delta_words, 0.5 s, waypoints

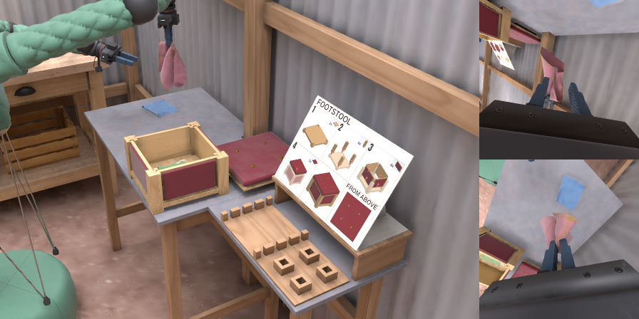R -282 751 2099, 1 100 0, 19 0 98, 8. L -446 849 2135, 95 27 -19, 19 0 98, 39. Base. Camera 1103, 0 53 85, 100 -1 0

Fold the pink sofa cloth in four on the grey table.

R right 1 close 3 L right 43 up 3 near 16 tipaway 1 ccw 2 tipleft 5 close 11 B500500500
